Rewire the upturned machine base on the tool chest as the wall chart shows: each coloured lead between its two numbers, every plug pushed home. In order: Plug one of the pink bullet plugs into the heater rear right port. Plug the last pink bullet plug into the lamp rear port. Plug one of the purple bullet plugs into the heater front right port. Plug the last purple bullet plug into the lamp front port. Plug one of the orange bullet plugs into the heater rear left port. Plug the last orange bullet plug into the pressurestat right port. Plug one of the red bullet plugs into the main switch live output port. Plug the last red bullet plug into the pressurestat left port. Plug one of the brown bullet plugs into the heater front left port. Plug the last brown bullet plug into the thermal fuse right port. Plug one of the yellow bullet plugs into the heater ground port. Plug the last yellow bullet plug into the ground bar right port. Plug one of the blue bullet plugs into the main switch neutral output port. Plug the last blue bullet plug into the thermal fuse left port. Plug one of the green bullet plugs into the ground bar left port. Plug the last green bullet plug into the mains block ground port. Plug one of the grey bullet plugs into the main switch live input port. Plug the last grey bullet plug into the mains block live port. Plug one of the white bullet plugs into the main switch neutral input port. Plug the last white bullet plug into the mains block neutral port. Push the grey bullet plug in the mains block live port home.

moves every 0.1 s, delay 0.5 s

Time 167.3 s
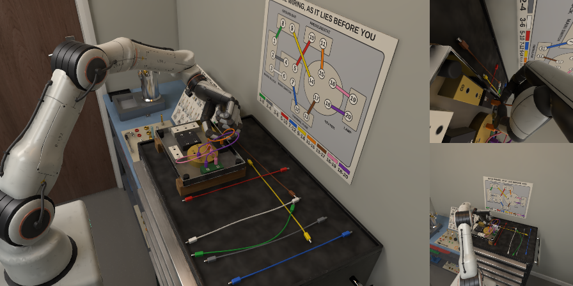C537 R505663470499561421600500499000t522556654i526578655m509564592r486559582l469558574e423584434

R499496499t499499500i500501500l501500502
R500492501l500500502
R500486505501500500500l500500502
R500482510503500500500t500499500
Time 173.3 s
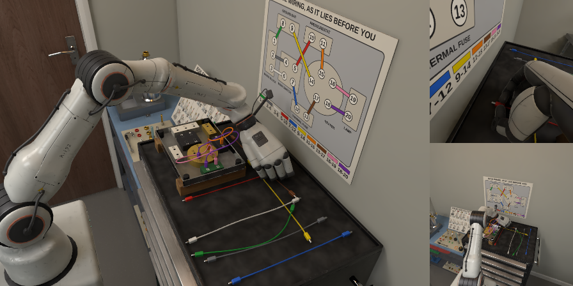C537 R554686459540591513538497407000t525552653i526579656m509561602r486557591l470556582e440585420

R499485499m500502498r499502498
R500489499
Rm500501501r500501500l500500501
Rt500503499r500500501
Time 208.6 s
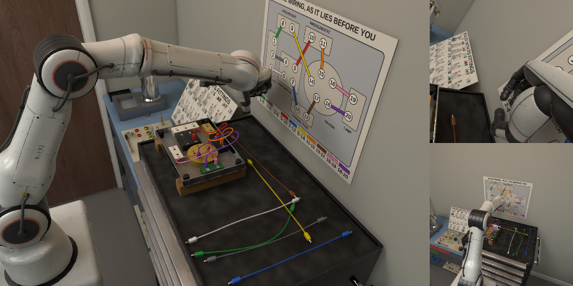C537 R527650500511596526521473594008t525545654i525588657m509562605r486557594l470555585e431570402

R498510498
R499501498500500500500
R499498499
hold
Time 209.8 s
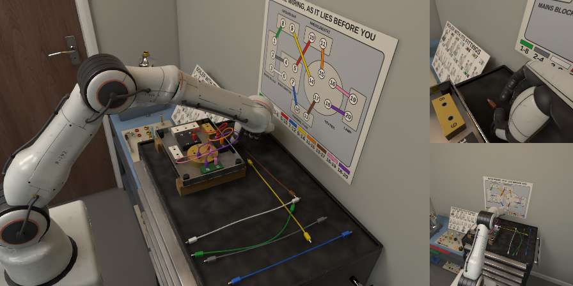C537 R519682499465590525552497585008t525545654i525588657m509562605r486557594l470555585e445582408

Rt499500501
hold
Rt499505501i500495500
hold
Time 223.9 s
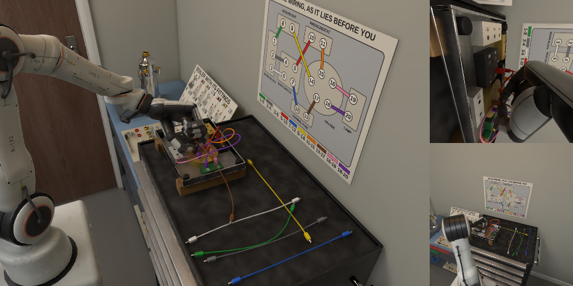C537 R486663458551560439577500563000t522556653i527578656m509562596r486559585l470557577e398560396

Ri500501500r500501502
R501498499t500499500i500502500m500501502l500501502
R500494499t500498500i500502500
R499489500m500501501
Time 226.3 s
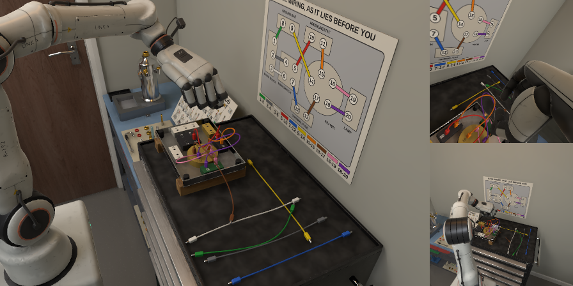C537 R495625457524597501569484429007t524546655i525588657m509562605r486557593l470556585e397559389

R506501477512537498500
R506502477511537499500
R508504477510538499500
R508506477508537500500
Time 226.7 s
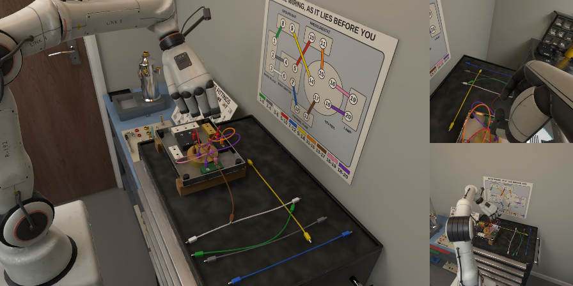C537 R498624449532594513522506403007t524546655i525588657m509562605r486557593l470556585e400559391

R508510477506538501500
R509514477504539502500
R511521478502539504500
R511528478501538505500
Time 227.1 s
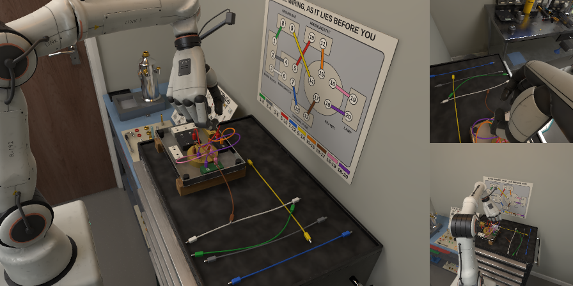C537 R502624439542590510467525409007t524546655i525588657m509562605r486557593l470556585e405560394

R511540479498527507500
R511549481496515510500
R510555484495508511500
R509556486495504510500
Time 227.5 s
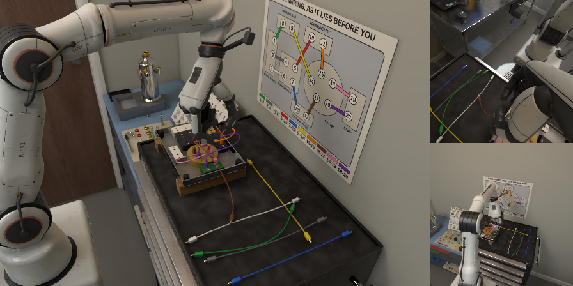C537 R505628430542590495426531440007t524546655i525588657m509562605r486557593l470556585e416563397

R506555490495501510500
R503551493496500509500
R501545497497500508500
R500534499498500505500
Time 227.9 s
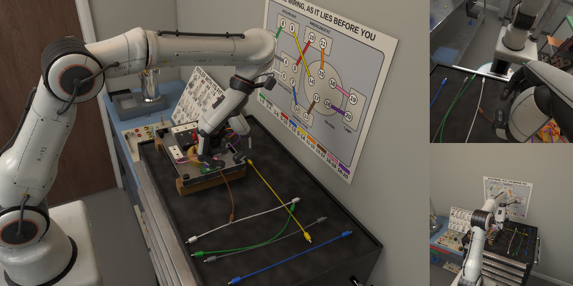C537 R510649419523594475404517478007t524546655i525588657m509562605r486557593l470556585e432571401

R499518499499499502500
R499505499
hold
hold
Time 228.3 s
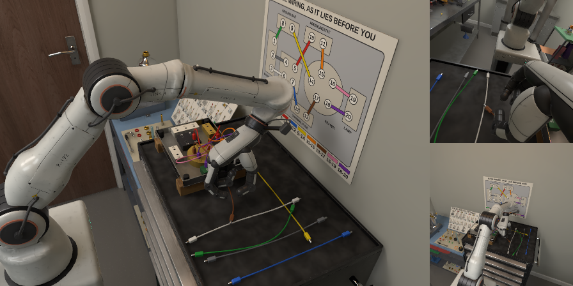C537 R512673415507594467402500481007t524546655i525588657m509562605r486557593l470556585e447583405

hold
hold
R499499500
hold
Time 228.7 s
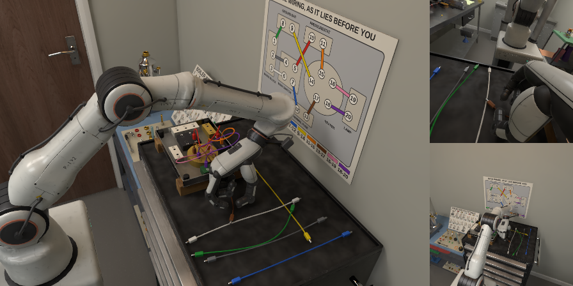C537 R512680415503594465402496480007t524546655i525588657m509562605r486557593l470556585e452589407

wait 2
R499505491500501500500
R498511483
R498512485500501500500
R499510492
R499508498
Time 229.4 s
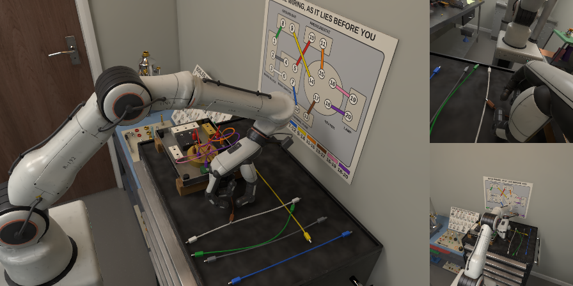C537 R512680415504594466402497480007t524546655i525588657m509562605r486557593l470556585e452588407

R499506499
R499504499t500499500
R499503499
Rt499504501i500495500
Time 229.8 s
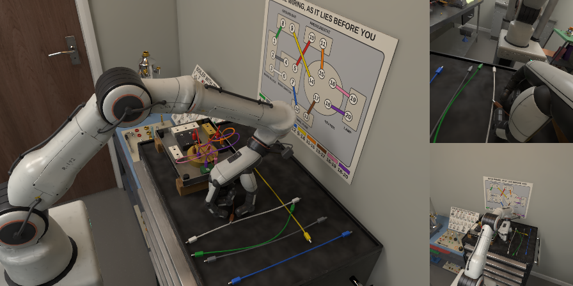C537 R511684410503594465402497482007t524546655i525588657m509562605r486557593l470556585e452588406

hold
Ri500495500
Ri500495500
Rt499502501i500495500
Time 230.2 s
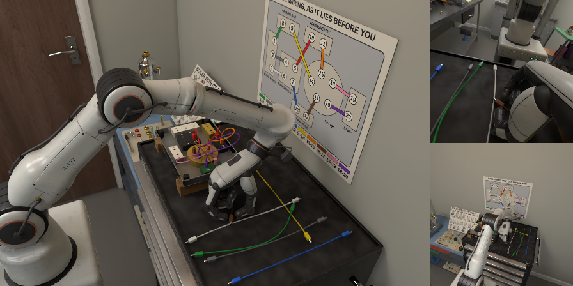C537 R512686410504594465402497482007t525547654i525588657m509562605r486557593l470556585e453589406

Ri501495500
Rt499499500i500499499
Rt499501499i500498498m500500499r499500499l500500498
Rt500503498i501496497m500500495r499500496l501500496
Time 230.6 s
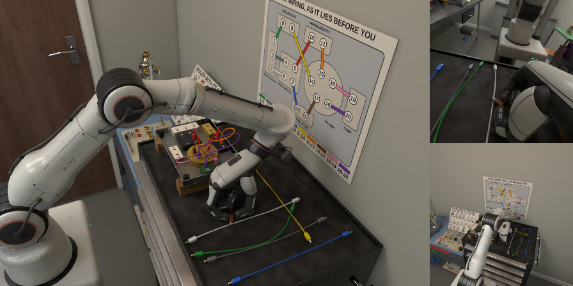C537 R512686410504594465402497482001t525550654i526583657m509562605r486557593l470556585e453589406

Rt500504499
R498500499m500500495r500500496l501501496
R498496499t500504500i500496499m500500496r500500496l501501496
R498491499m500500496r500501496
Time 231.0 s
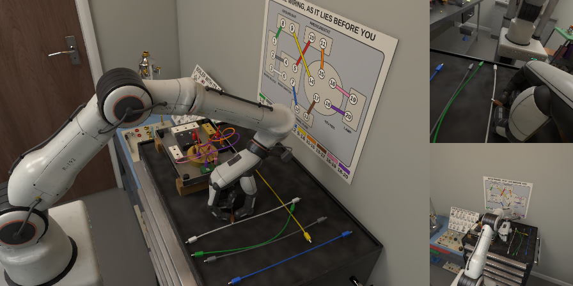C537 R512686410504594466402497482000t525550654i526580657m509562605r486557593l470556585e453589406

R499488499t500503500i500497499m500500496r500501496l500501497
R499486500t500501500i500498499m500500496r500501496l500501497
R499484500m500501497r500501497
R500487499r500502499
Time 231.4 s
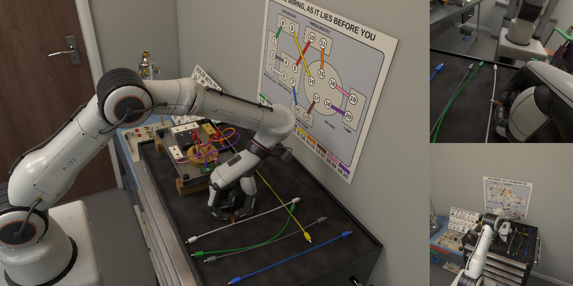C537 R512686410503594465402497482000t525551653i527579656m509562599r486557589l470556580e453589406

R500494499t501502499m500501500
Rt501503499
Rt501502499
Rm500500501l500500501
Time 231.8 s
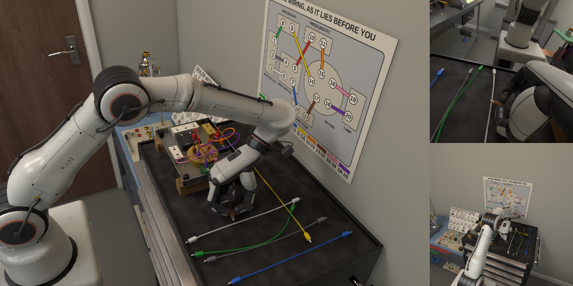C537 R511682410503594466402497481000t525551654i526579656m509562595r486558584l470558576e452587405

R499490499501500499500i500498499r500500501
R499474499502500496500m500500502
R497460500504497493500l501499501
R495454502505491493500t500501500i500499499r499500501
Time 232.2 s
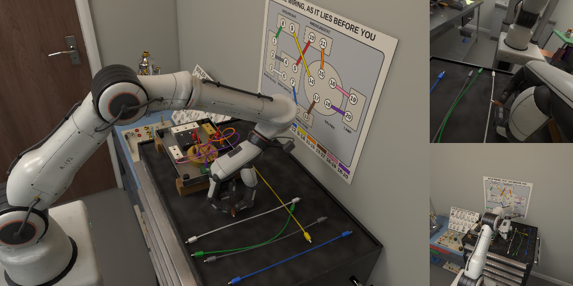C537 R511678410503594466402497482000t525551654i526579657m509563594r486559583l470558575e451586405

R493458505505481496500m500500501
R491469507505470501500t500502500i500498499
R490481508503463505500m500500499r500500499
R490486509501461508500t501503499i501497499m500500498r500500498l500501499
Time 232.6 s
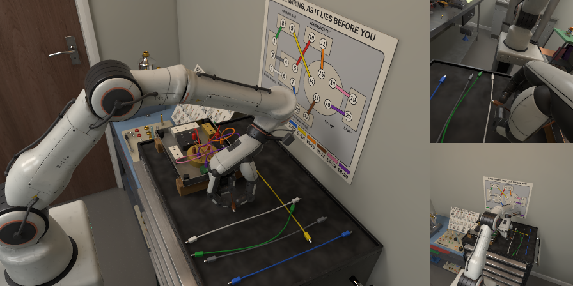C537 R512671410507594468402501481000t525551654i526579657m509563595r486559584l469558576e448584404

R489489509500462510500i501496499m500501497r500501497l500501498
R489492509498462511500t501504498i501496498m500501496r500501497l500501497
R489494510497462511500r500501497l500501497
R490496511496463512500t501505498i500496498m500500497r500501497
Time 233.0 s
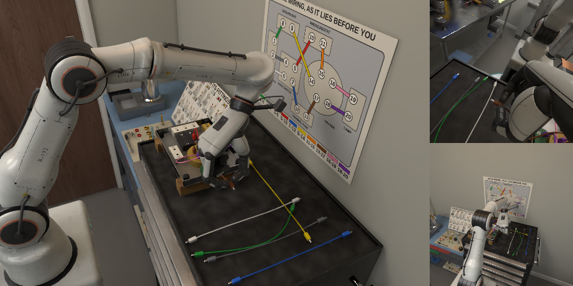C537 R509655413520596482415508448000t525551654i526579656m509563596r485559585l470557577e434572401

R491497510494464513500
R491498510493465514500t501504499
R491499510491465514500
R490499511490465515500
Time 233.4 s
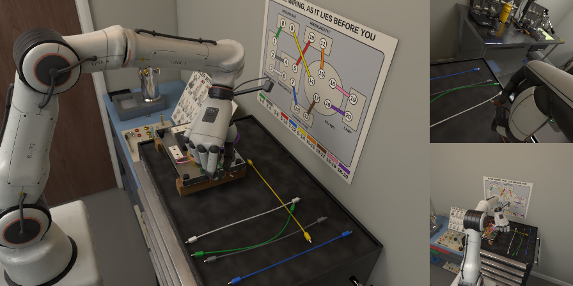C537 R505651417514599491452499412000t525551654i526579657m509563592r486560582l469558575e422566400

R490499511489466515500
R491499511488466515500
R491499512487466515500
R490500512485467515500
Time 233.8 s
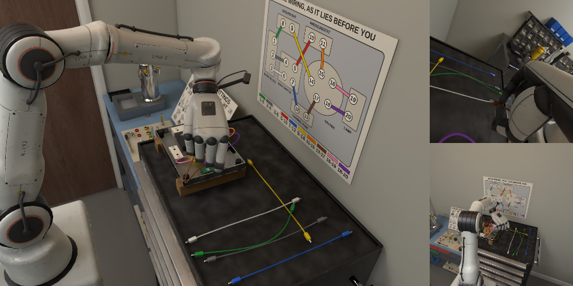C537 R500650423497599485516486402000t525552654i526579657m509563590r486560580l469559573e415564399

R489500513484468514500
R488500514483468514500
R486500516482469513500
R483500520482470512500
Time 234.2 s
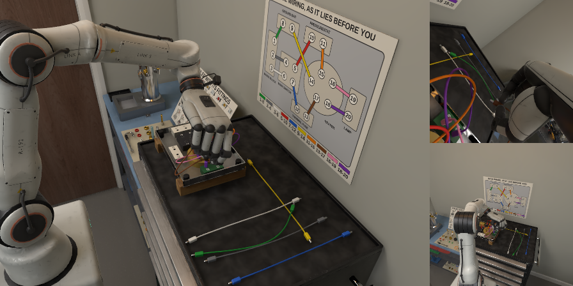C537 R495649427488592463567480428000t525552654i526579657m509563590r486560580l469559573e410562400

R477500527486474509500
R469501535494480504500
R466504538499485502500
R468510535499488502500
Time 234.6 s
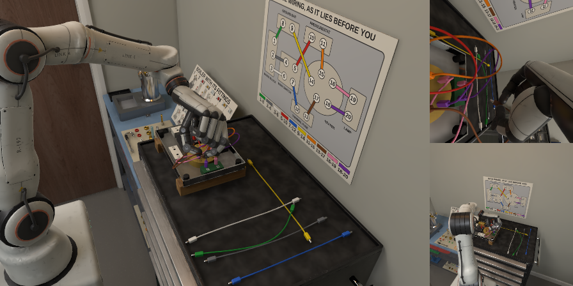C537 R491649431493578438594484469000t525552654i526579657m509563590r486560580l469559573e406562400

R476518527497492503500
R488524514495496503500
R496522505496499503500
hold
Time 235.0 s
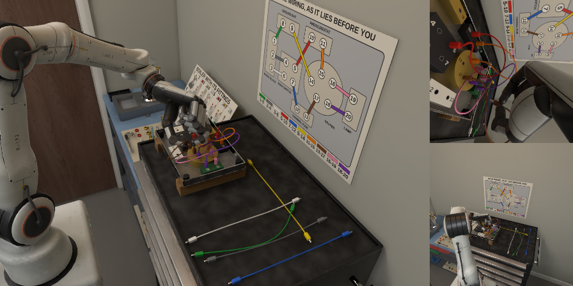C537 R482648443512563423599494511000t525552654i526579657m509563590r486560580l469559573e401561401

R500501498
R500499498501501500500
Rt500502499i500498499m500500502r500500501l501500501
Rm500499504r500499503l501499503
